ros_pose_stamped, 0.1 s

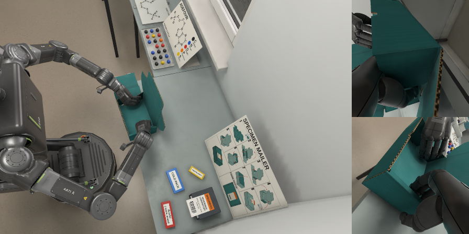R 495 -97 43, 27 2 -96, -7 100 0, 34, tips 15 24 124, 21 74 126, 4 71 125, -12 70 122, -28 72 109. L 496 114 21, 74 1 -68, -2 100 0, 0, tips 16 -39 124, 21 -54 125, 4 -50 125, -13 -48 120, -28 -49 109. Base. Camera 410 -532 1200, 21 37 -90, 95 -30 10
right_pose: {position: {x: 0.4953, y: -0.0969, z: 0.0428}, orientation: {x: -0.034, y: 0.990, z: 0.006, w: 0.138}}
right_gripper: {position: 0.0336}
right_thumb: {thumb_x: 0.0148, thumb_y: 0.0242, thumb_z: 0.1243}
right_index: {index_x: 0.0210, index_y: 0.0741, index_z: 0.1264}
right_middle: {middle_x: 0.0040, middle_y: 0.0715, middle_z: 0.1254}
right_ring: {ring_x: -0.0122, ring_y: 0.0697, ring_z: 0.1218}
right_little: {little_x: -0.0276, little_y: 0.0715, little_z: 0.1092}
left_pose: {position: {x: 0.4964, y: 0.1139, z: 0.0209}, orientation: {x: -0.011, y: 0.915, z: 0.003, w: 0.402}}
left_gripper: {position: 0.0000}
left_thumb: {thumb_x: 0.0159, thumb_y: -0.0393, thumb_z: 0.1236}
left_index: {index_x: 0.0214, index_y: -0.0537, index_z: 0.1253}
left_middle: {middle_x: 0.0042, middle_y: -0.0505, middle_z: 0.1247}
left_ring: {ring_x: -0.0127, ring_y: -0.0479, ring_z: 0.1204}
left_little: {little_x: -0.0277, little_y: -0.0488, little_z: 0.1091}
base: {forward: 0.0000, left: 0.0000, turn_left: 0.000}

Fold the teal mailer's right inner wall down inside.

right_pose: {position: {x: 0.4886, y: -0.0989, z: 0.0248}, orientation: {x: -0.035, y: 0.991, z: 0.001, w: 0.130}}
right_gripper: {position: 0.0240}
right_thumb: {thumb_x: 0.0159, thumb_y: 0.0322, thumb_z: 0.1223}
right_index: {index_x: 0.0210, index_y: 0.0661, index_z: 0.1243}
right_middle: {middle_x: 0.0041, middle_y: 0.0698, middle_z: 0.1253}
right_ring: {ring_x: -0.0122, ring_y: 0.0647, ring_z: 0.1218}
right_little: {little_x: -0.0276, little_y: 0.0675, little_z: 0.1092}
left_pose: {position: {x: 0.4963, y: 0.1141, z: 0.0175}, orientation: {x: -0.011, y: 0.914, z: 0.002, w: 0.406}}
left_thumb: {thumb_x: 0.0151, thumb_y: -0.0549, thumb_z: 0.1177}
left_index: {index_x: 0.0205, index_y: -0.0446, index_z: 0.1215}
left_middle: {middle_x: 0.0045, middle_y: -0.0458, middle_z: 0.1220}
left_ring: {ring_x: -0.0123, ring_y: -0.0461, ring_z: 0.1194}
left_little: {little_x: -0.0276, little_y: -0.0486, little_z: 0.1090}
base: {forward: 0.0001, left: -0.0001, turn_left: 0.000}
